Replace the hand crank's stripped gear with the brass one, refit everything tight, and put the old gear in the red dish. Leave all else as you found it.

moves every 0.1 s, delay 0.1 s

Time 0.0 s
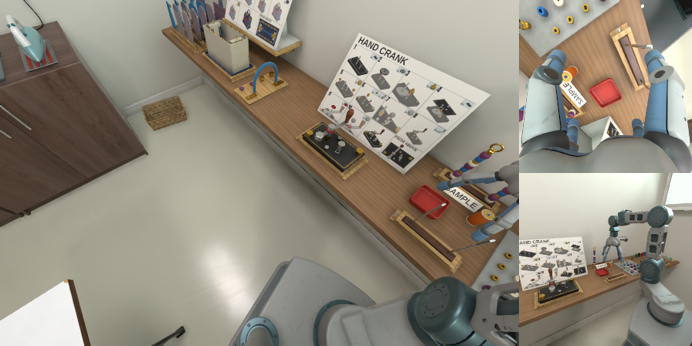C557 R640618305500600500419500559160t500407658i593500658m500593658r407500658e594544250 E536558

hold
R500498500
R500491500e500492500
R500483500e500483500
R500477500e500478500
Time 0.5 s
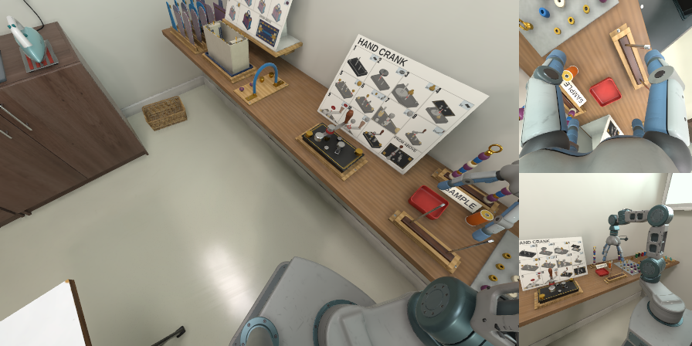C557 R640617305500600500419500559160t500407658i593500658m500593658r407500658e594545250 E536558

R500475500e500478500
R500475500e500479500
R500479500e500479500
R500479500e500479500
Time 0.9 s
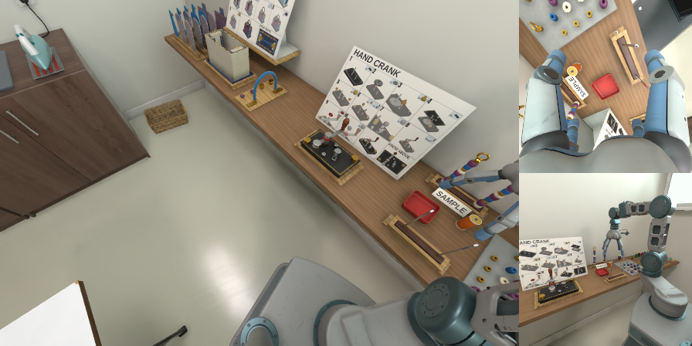C557 R640616305500600500419500559160t500407658i593500658m500593658r407500658e594545250 E536558

R500480500e500479500
R500480500e500479500
R500482500e500479500
R500489500e500482500
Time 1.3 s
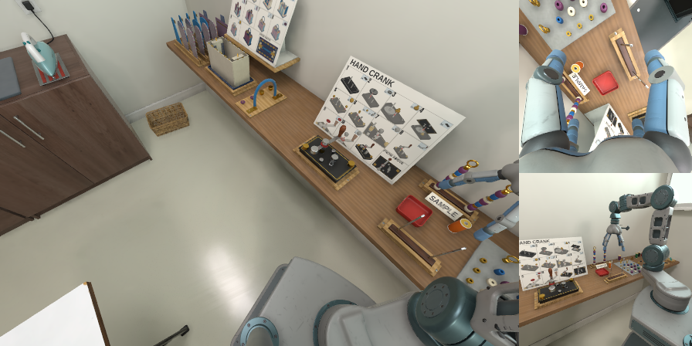C557 R640617305500600500419500559160t500407658i593500658m500593658r407500658e594545250 E536558

hold
hold
R500499500
hold
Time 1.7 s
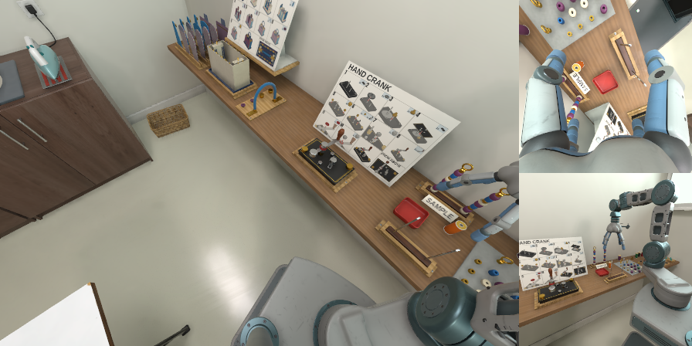C557 R640619305500600500419500559160t500407658i593500658m500593658r407500658e594544250 E536558

hold
R500499500t500510500i490500500m500490500r510500500
R500498500t500512500i488500500m500488500r512500500
Rt500511500i489500500m500489500r511500500
Rt500511499i490500499m500490499r510500499
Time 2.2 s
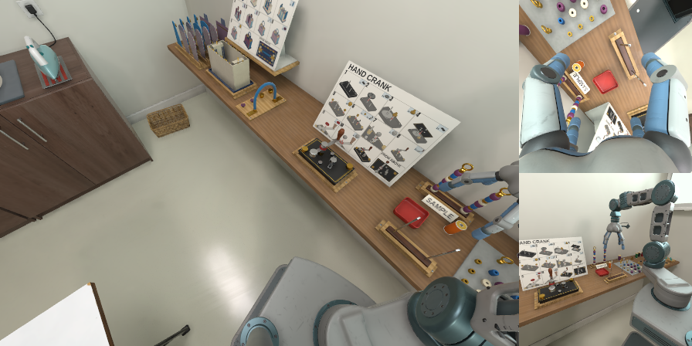C557 R640618305500600500419500559155t500413658i588500658m500588658r412500658e594544250 E536558

Rt500511500i489500500m500490500r510500500
Rt500511500i489500500m500489500r511500500
Rt500512500i489500500m500489500r511500500
Rt500511500i489500500m500489500r511500500 B500500501
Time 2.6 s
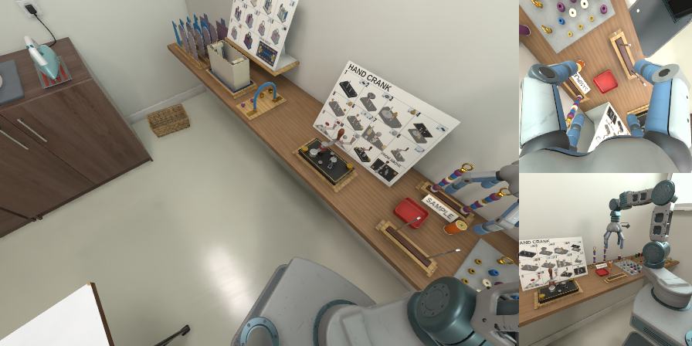C557 R640618305500600500419500559124t500429658i572500658m500573658r427500658e594544250 E536558

Rt500511500i489500500m500489500r511500500 B500500506
Rt500512500i489500500m500489500r511500500 B500500515
Rt500512500i489500500m500489500r511500500 B500500527
R499500501t500512500i488500500m500488500r512500500 B500500537
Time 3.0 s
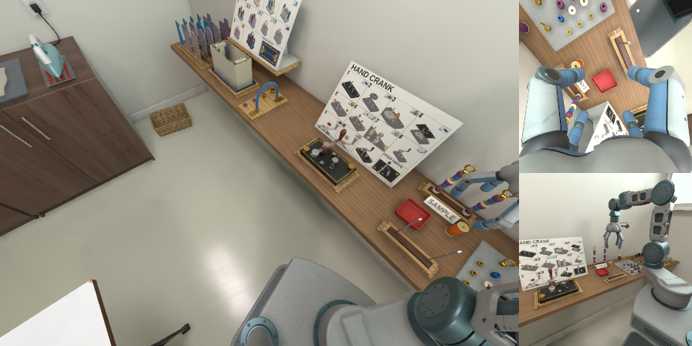C557 R640618305500600500419500559096t500444658i559500658m500559658r440500658e594544250 E536558

Rt500512500i488500500m500488500r512500500 B500500545
Rt500513500i488500500m500488500r512500500 B500500553
Rt500513500i487500500m500487500r513500500 B500500560
R499499501t500513500i487500500m500487500r513500500 B500500566
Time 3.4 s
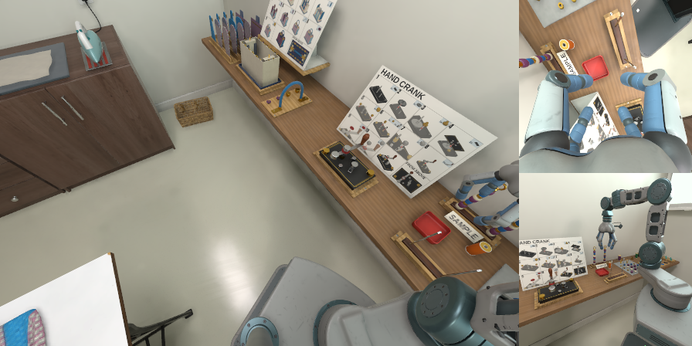C557 R640618305500600500419500559066t500460658i545500658m500545658r455500658e594544250 E536558

Rt500506500i487500500m500487500r513500500 B500500570
Rt500503499 B500500574
Rt500512496i484500494m500484494r516500494 B500500577
Rt500503500i496500500m500495500r505500500 B500500578
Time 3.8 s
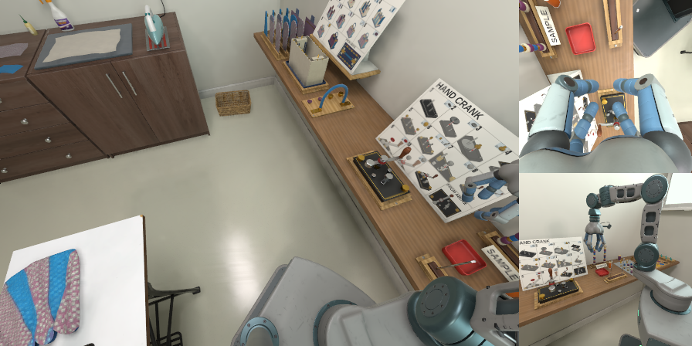C557 R640618306500600500419500559040t500471658i530500658m500531658r469500658e594544250 E536558

Rt500509497i485500494m500485494r515500494 B500500578
Rt500498501i502500501m500502501r498500501 B500500576
Rt500496502i504500502m500505502r496500502 B500500572
Rt500494502 B500500567
